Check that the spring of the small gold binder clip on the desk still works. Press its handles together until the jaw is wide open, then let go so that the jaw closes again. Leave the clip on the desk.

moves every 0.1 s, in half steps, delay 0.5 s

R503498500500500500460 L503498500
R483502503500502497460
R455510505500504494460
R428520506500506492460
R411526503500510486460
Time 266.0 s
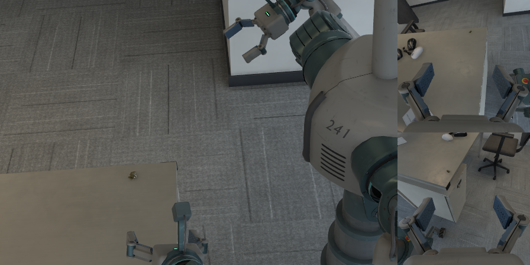C544 R505733564416542465460497592096e602757542 L468719410468545583593529520096e542737330

R404528493500514480460
R404528482500516477473
R408530472500518475500
R413532462502520473500
R418534451500522472500
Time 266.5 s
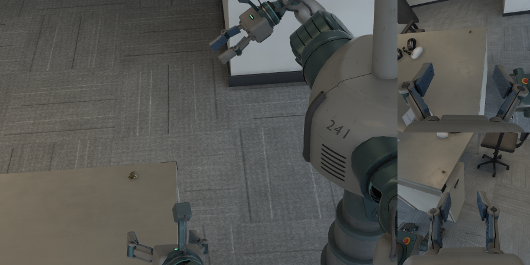C544 R494736565417546468463499593037e598757548 L468719410468545583594529521096e542737330

R424534440500520472500 L501496499
R431536433502520470500
R438538426502520470500
R446538419500520472500e358464533
R451538416499520470500e354470511
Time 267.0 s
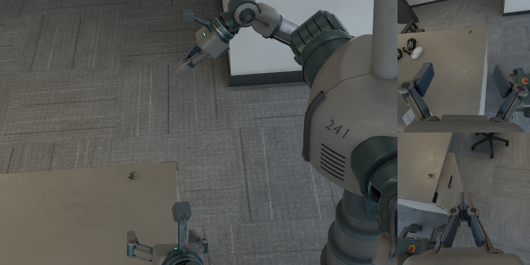C544 R468746558426565480478506597000e579753569 L468719411468545583594529520096e542737330

R461540415499518470500e359486485
R468542413500518472500e370516451
R475542415500518472500e385526434
R481540418499518470500e399514437
R491538431499518470500e414500447
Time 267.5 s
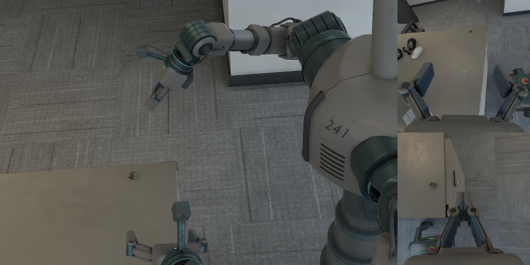C544 R450757539444582493499508600000e546745583 L468719411468545583594529520096e542737330

R498534443500518472500e428492455
R500526458500516475500e444490466
R503520469499514479500e458490474
R504514482500508486500e475492483
hold
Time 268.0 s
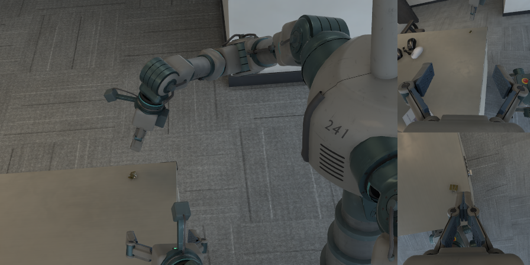C544 R443770518468595501519505598000e513747572 L468719410468545583594529520096e542737330

hold
hold
hold
hold
hold
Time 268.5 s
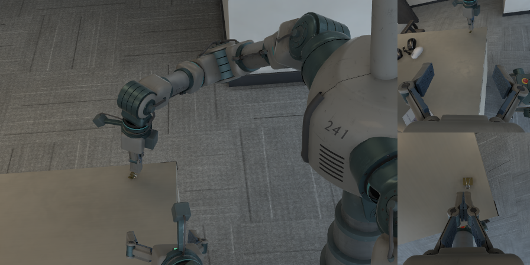C544 R442777509487599505532499595000e500745564 L468719410468545583594529520096e542737330

R501494501
hold
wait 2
R501502504500502500500
R497508508e498490510
R493514513500502500500e498484513
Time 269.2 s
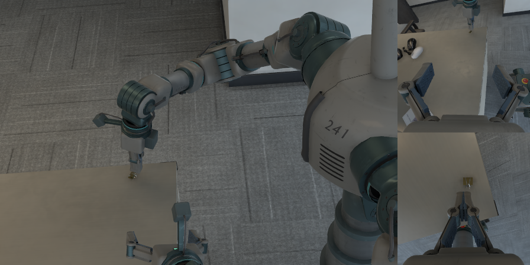C544 R442776509487599505531500595000e500744564 L468719410468545583594529520096e542737330

R491516514e500488511
R496514510500502500500e501496507
R500510506
R500504503499502501500
hold
R503500500
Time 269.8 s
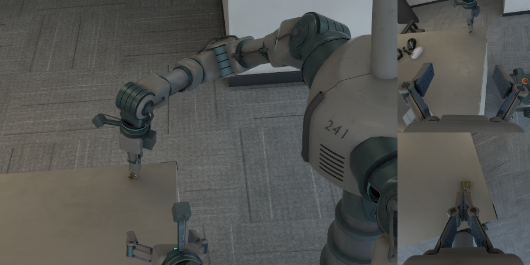C544 R441779511487599505533500595000e500743566 L468719410468545583594529520096e542737330

hold
R501500499
R500500500
R501500501
R503500500
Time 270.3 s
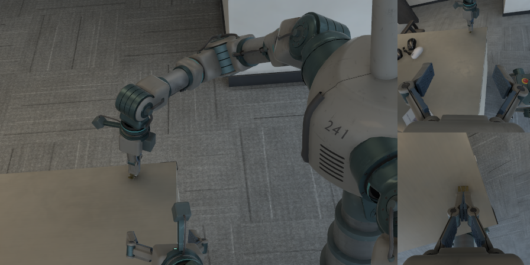C544 R440781512487599504534500594000e501742567 L468719410468545583594529520096e542737330

R503500500
hold
hold
R501502501
R501504501
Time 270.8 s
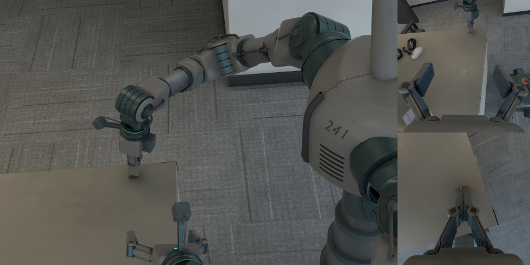C544 R440782512487599504534500594000e501742567 L468719410468545583594529520096e542737330

R501506501
R501508501 L501498501
R501512501
R501516501
R501520501
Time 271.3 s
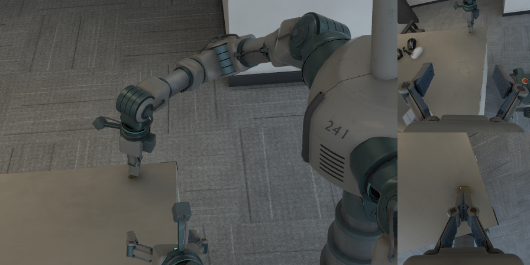C544 R440782512486599504534500594000e501742567 L468719410468545583594529520096e542737330

R500524503
hold
hold
hold
hold
